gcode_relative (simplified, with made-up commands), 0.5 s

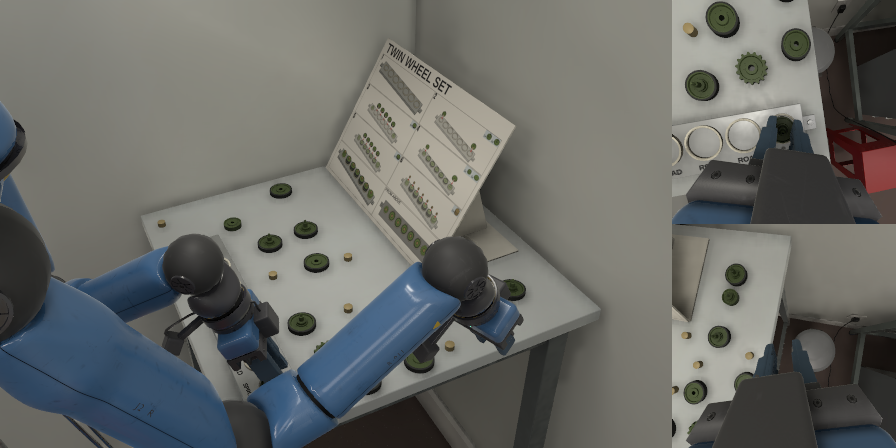R 648 -198 878, 48 13 -87, 26 -97 0, 24. L 369 -62 842, 34 -16 -93, -42 -91 0, 22. Base. Camera 131 -712 1596, 38 71 -59, 87 -49 -4

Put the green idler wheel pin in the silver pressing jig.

T1 G91 G1 X2.8 Y-10.3 Z1.0
T2 G91 G1 X12.1 Y-1.5 Z23.5 A-0.1 B-0.3 C0.0 S22.1
